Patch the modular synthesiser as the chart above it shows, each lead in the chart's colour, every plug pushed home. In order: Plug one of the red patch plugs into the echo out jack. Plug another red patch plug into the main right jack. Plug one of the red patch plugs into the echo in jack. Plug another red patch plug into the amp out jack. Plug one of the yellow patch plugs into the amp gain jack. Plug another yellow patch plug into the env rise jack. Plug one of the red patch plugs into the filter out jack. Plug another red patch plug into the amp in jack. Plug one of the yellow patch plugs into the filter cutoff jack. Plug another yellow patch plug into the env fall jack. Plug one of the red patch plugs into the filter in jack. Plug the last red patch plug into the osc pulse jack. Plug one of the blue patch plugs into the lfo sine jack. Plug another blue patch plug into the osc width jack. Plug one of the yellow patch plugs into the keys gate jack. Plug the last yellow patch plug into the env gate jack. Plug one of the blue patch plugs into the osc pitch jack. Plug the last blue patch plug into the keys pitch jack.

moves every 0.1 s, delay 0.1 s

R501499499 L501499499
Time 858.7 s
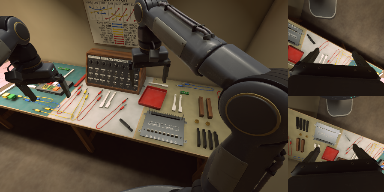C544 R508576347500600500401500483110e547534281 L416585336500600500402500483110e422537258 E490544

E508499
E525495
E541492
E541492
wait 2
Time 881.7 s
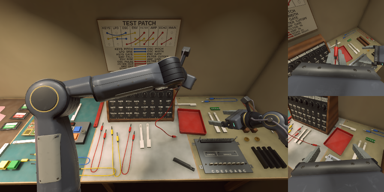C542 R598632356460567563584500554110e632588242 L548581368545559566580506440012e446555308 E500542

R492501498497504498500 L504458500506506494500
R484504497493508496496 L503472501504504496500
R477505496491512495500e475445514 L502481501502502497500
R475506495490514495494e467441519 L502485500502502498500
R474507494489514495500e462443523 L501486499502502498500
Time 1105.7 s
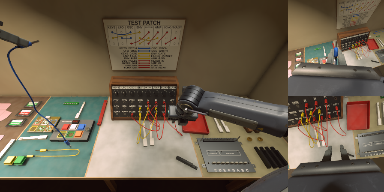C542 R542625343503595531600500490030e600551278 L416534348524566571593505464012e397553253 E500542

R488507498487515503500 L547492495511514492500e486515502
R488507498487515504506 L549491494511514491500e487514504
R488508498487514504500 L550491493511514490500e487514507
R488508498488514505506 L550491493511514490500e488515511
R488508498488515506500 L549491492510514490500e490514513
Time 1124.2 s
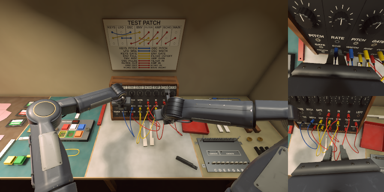C542 R526634357491585552598500518024e593553290 L469660397500593537600500500012e417586320 E500542

hold
hold
L500500500501500500512
hold
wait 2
L500499499501500500500
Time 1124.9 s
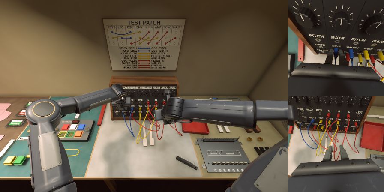C542 R526634357491585552598500518024e593553290 L469661397500593537600500500024e417586320 E500542

hold
L500496498
L498484492501499500500
L494471484501498499500
L481470475503494498500e478477475
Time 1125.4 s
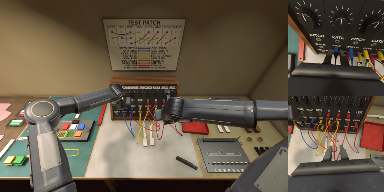C542 R526634357491585552598500518024e593553290 L469658396500592538600500501024e416584319 E500542

L467479470505491497500e468477465
L456492469508492495500
L454501471510494493500
L452506471511494492500
L452507471511493493500e471487452
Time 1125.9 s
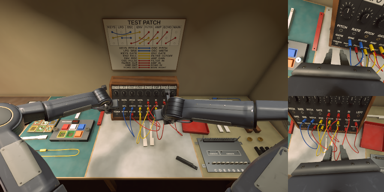C542 R526634357491585552598500518024e593553290 L452650382501587549599492512024e401572300 E500542

L451507471511491496500e479488455
L451507470511489500500e485489460
L454507471509486503500e488495468
L456506473508484505500e488501476
L459505476506483507500
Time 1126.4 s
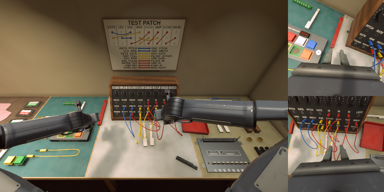C542 R526634357491585552598500518024e594553290 L427654367495576564595484527024e390566278 E500542

L464504479504482508500
L466505480503481508500
L468505480501482508500
L468505480500481508500
L471504481499481507500
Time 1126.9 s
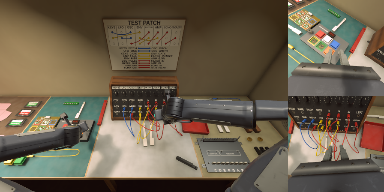C542 R526634357491585552598500518024e593553290 L409657357467569564585492552024e387568273 E500542

L471504482499481505500
L471504481499481504500e497508505
L470505480499480503500
L470505480499479502500
L469505481499479501500
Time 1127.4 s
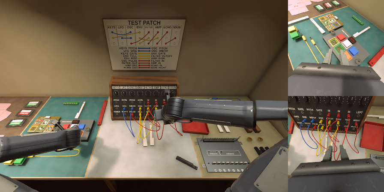C542 R526634357491585552598500518024e594553290 L392660347440566545560500580024e386571276 E500542

L470505481499480501500
L469505480500480500500
L468505479501481500500
L466507478502481501500e492509494
L464509477502481502500e491512495
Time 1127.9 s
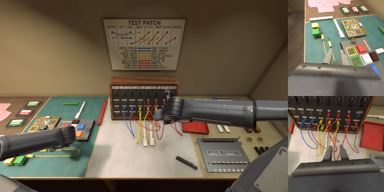C542 R526634357491585552598500518024e594553290 L375663337427566520527501596024e385574276 E500542

L459515478501483503500e489516495
L457521481500486503500
L464525487500491502500
L474523493
L486514497501499501500
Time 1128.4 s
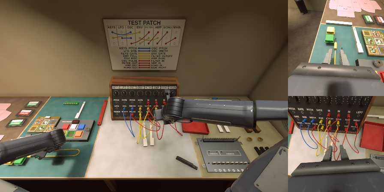C542 R526634357491585552598500518024e594553290 L355672327422562500500500600024e379582274 E500542

L496504499
hold
hold
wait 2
L502498499
hold
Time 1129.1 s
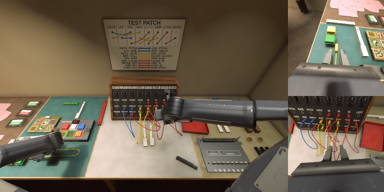C542 R526634357491585552598500518024e594553290 L351676326421562500499499600024e378585274 E500542

hold
hold
L491506501499500500500
L482513502499499500500
L480516501
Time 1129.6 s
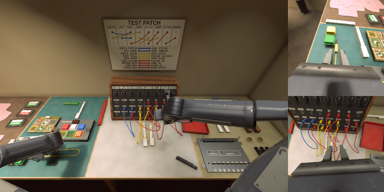C542 R526634357491585552598500518024e593553290 L349678327421562499499500600024e378586274 E500542

L484513499
L491507499
hold
hold
L501499499500500501476
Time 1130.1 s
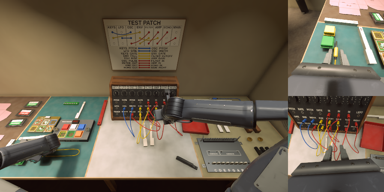C542 R526634357491585552598500518024e594553290 L343683327421562499499500600024e376591274 E500542

L501499499
hold
hold
hold
hold
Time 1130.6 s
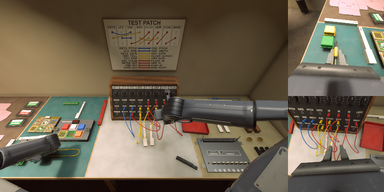C542 R526634357491585552598500518024e594553290 L343683327421561499498500600012e376591275 E500542

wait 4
L502483499
L503466500500501500500
L500449503500504501500e510464485
L499446504500506500500e513461481
L497445504500503499500e516461482
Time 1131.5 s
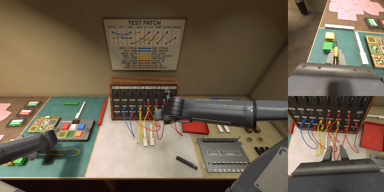C542 R526634357491585552598500518024e594553290 L344671328421561501501501600012e379582271 E500542

L496443503499500497500e520461484
L496444501499497495500e520465486
L497445499499495494500e520470487
L496445499499494494500e518476490
L494443499498494493500e516481492
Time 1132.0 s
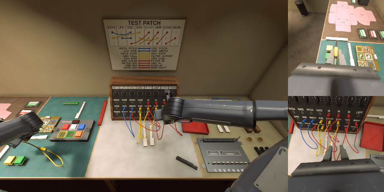C542 R526634357491585552598500518024e594553290 L342643329425566499500502600012e388563263 E500542

L493446500498494493500
L491444501499494493500
L491445502499496494500
L491445503499499495500
L490444504499501496500
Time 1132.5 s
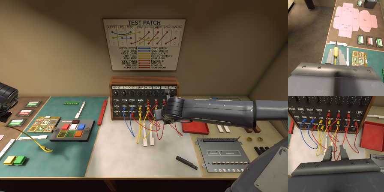C542 R526634357491585552598500518024e594553290 L337614330434575490491505599012e395555261 E500542

L490444505499503497500
L492443507499507498500e500502509
L493445508500510499500
L494449508500511500500
L495455508500511501500
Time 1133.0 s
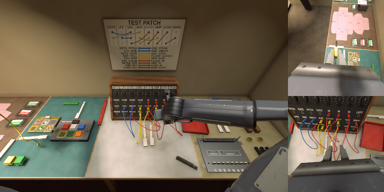C542 R526634357491585552598500518024e594553290 L333586334439579495500506600012e397555265 E500542

L496469506499508501500
L496479504500506501500
L496486503500505501500
L498486503500505501500
L500484503500505501500
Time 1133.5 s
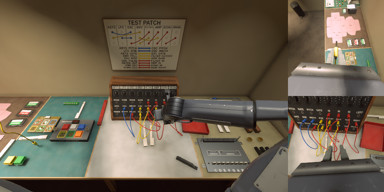C542 R526634357491585552598500518024e594553290 L330570337438578504514507599012e398555270 E500542

L502480503500507502500
L502470505501511503500
L503460508501516503500
L505457509502518504500
L506460509502519504500
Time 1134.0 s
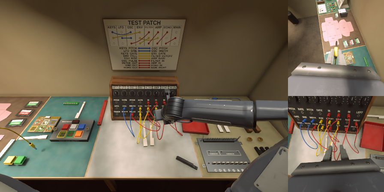C542 R526634357491585552598500518024e594553290 L330557340437576515531507595012e400555274 E500542

L508463508502519504500
L511467509503519504500
L515473508503518505500
L517478507504519505500
L520483506504519504500
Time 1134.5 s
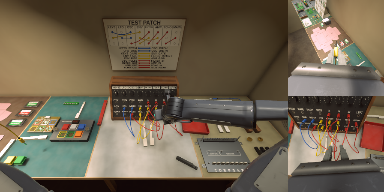C542 R526634357491585552598500518024e594553290 L335540345441571539561507579012e405553279 E500542

L522489506504519503500
L526493506504519503500
L529495505505519503500
L533495503506519502500
L536496503506519502500
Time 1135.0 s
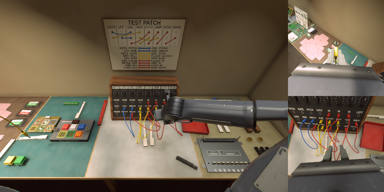C542 R526634357491585552598500518024e594553290 L346535349454563562583507555012e402550262 E500542

L538496503506519502500e500498470
L540496502506519501500
L541496500506519500500
L542496499506519500500
L542495499507519500500
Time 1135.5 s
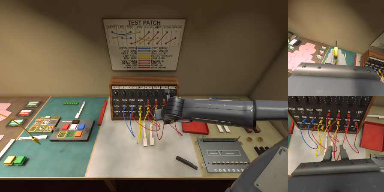C542 R526634357491585552598500518024e594553290 L366533352477554581597505524012e402549246 E500542

R501499499500501500500 L543495498507519500500
R500500497496505499500 L544495497507518499500
R499501495492509499500 L545495496507519499500e485515493
R497502493490512500500 L545495496507519499500
R497502493489515500503 L545495496507518498500
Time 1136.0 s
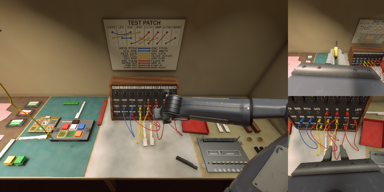C542 R526634357495588548599500511024e592554293 L389531351506544590600504492012e394556240 E500542

R497502492489517501500 L546495494508518497500
R498502493490517502505 L547495494508518496500e485517504
R498502493490517503500 L549495493507518496500e487515506
R498502493490517503504 L551494492507518496500e488514510
R498502493489516504500 L553494492507518495500e489515512
